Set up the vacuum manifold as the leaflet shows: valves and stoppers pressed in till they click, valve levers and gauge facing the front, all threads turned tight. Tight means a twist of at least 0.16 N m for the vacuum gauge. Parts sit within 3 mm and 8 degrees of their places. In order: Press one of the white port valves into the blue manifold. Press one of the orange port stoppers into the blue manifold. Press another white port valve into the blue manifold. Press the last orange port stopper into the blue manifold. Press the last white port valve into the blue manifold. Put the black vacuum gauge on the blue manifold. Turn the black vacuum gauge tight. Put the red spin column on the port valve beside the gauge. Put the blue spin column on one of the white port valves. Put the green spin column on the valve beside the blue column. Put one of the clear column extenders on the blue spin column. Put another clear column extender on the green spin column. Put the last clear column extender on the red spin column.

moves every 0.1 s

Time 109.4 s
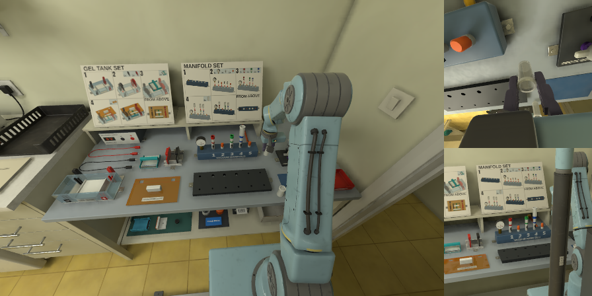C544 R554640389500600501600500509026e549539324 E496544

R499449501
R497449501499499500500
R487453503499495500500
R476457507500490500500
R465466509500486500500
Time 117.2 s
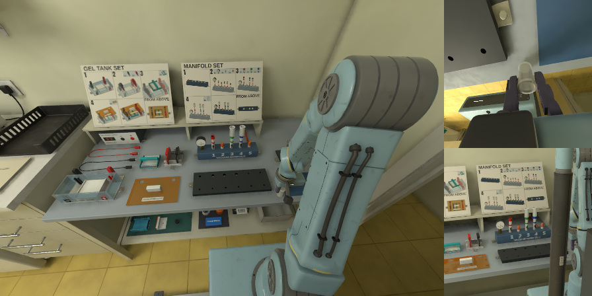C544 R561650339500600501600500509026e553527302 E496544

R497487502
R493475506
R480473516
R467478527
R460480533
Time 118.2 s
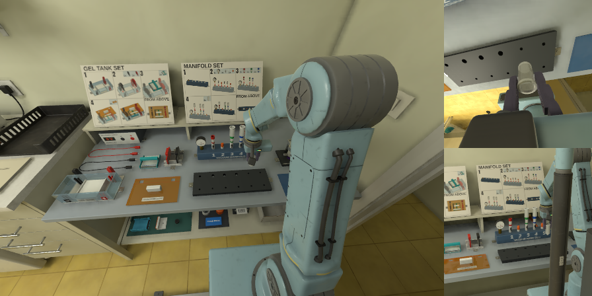C544 R528628365500600500600500509026e540526301 E496544

R460480534
R460481534
R459481533
R460481533
R461481533500500500500e478516522
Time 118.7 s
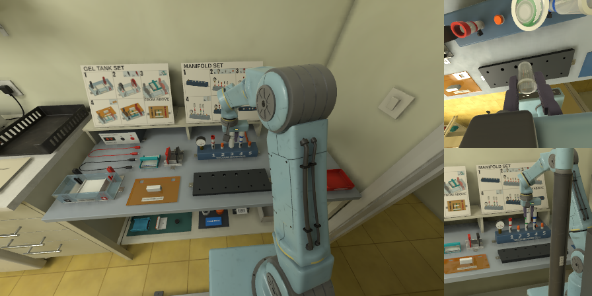C544 R506617383500600500600500509026e531532311 E496544

R460481534
R459481533
R464484531
R472492523
R483502514
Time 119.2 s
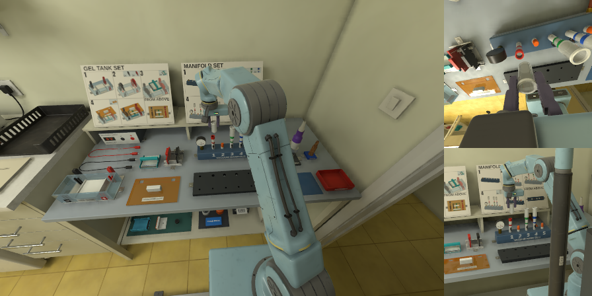C544 R488610398500600500600500508026e520543323 E496544

R493505507
R498506503
hold
hold
hold
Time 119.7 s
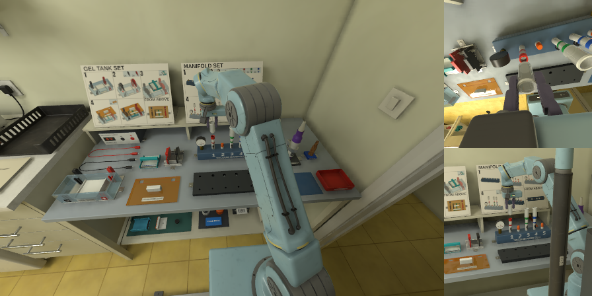C544 R487612399500600500600500508026e519546326 E496544

R500509500
R500517500
R500517500
R500512499
R500510499
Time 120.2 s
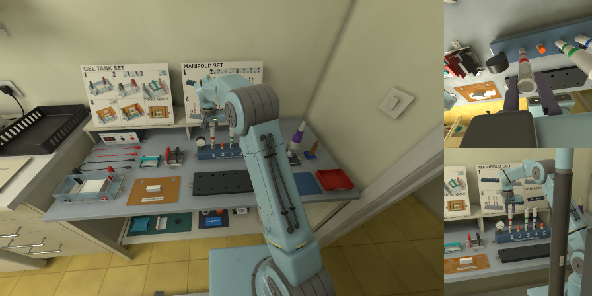C544 R487619399500600500600500508026e518547327 E496544

R500509500
R500504500
R501503500
R501503501499500500500
hold
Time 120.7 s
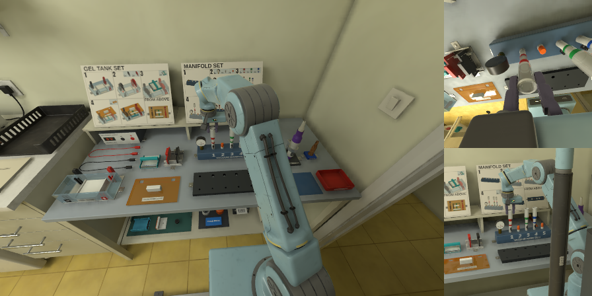C544 R487619399500600500600500508026e518547327 E496544

R500503500
hold
R500503500500500500510
R500503500500500500504
R499503500499500500510
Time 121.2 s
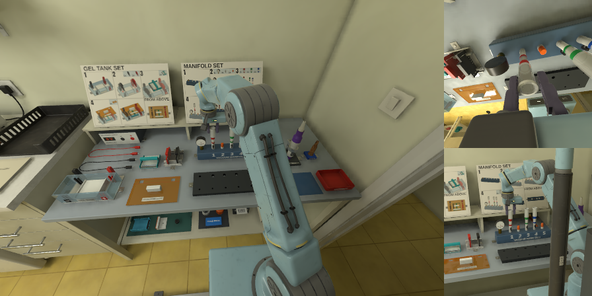C544 R487620399500600500600500508030e518547327 E496544

hold
hold
hold
R500497500
R499487500
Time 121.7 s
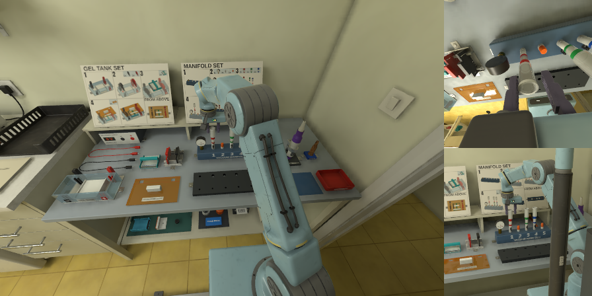C544 R486619399500600499600501508036e518547327 E496544

R497475499501500500524
R496466496
R495463490
R491468477
R486475464
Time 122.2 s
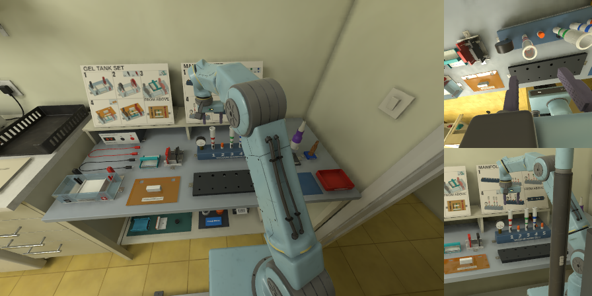C544 R483602392499600500600501508060e519542321 E496544

R483482457
R484488459499500499500
R487493468
R491495478
R495497487
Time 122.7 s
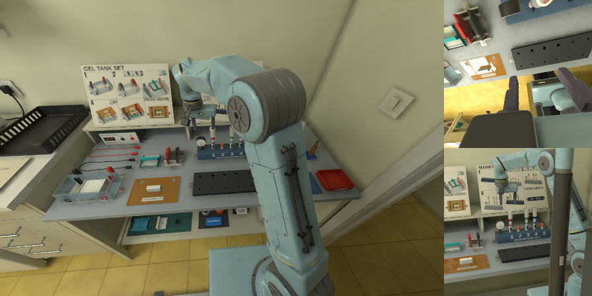C544 R476597374500600500600500508060e519533307 E496544

R497498493
hold
hold
hold
hold
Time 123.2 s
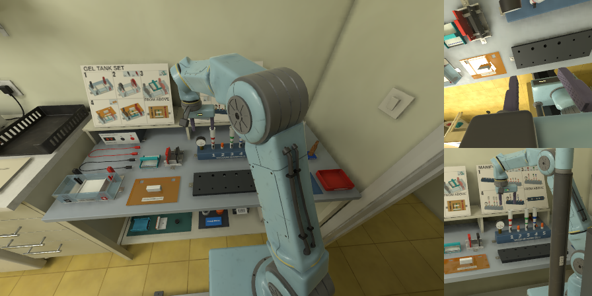C544 R476596373500600500600500508060e519533306 E496544

hold
hold
hold
hold
hold
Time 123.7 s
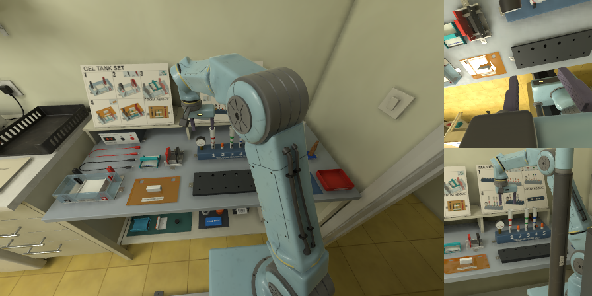C544 R476596373500600499600500508060e519533306 E496544

done
